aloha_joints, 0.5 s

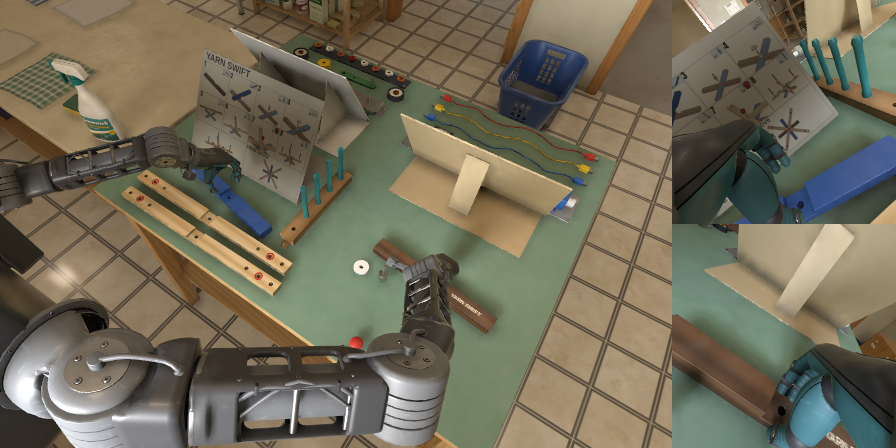R joints 75 61 -114 75 50 -24 62, 593 -487 815, 0 0 -100, 98 -22 0, 34, tips 15 22 124, 23 71 125, 6 71 125, -10 42 56. L joints 33 33 -50 100 26 -66 37, 560 110 887, -1 -4 -100, -97 25 0, 52, tips 15 -14 124, 24 -80 125, 6 -80 125, -10 -40 66. Torso joints 574. Base. Camera 61 -511 1751, 50 28 -82, 48 -87 0
[0.576, 0.569, -0.877, 1.749, 0.458, -1.145, 0.644, 0.54, 0.015, -0.014, 0.124, 0.024, -0.080, 0.125, 0.006, -0.080, 0.125, -0.010, -0.040, 0.066, 1.301, 1.065, -1.991, 1.305, 0.870, -0.417, 1.086, 0.35, 0.015, 0.022, 0.124, 0.023, 0.071, 0.125, 0.006, 0.071, 0.125, -0.010, 0.042, 0.056, 0.574, 0.000, 0.000, 0.000]

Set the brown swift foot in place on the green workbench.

[0.594, 0.537, -0.937, 1.695, 0.417, -1.123, 0.627, 0.54, 0.015, -0.013, 0.124, 0.024, -0.080, 0.125, 0.006, -0.081, 0.125, -0.010, -0.040, 0.066, 1.300, 1.064, -1.991, 1.303, 0.873, -0.416, 1.084, 0.20, 0.018, 0.056, 0.112, 0.021, 0.053, 0.120, 0.005, 0.055, 0.119, -0.010, 0.042, 0.056, 0.573, 0.000, 0.000, 0.000]
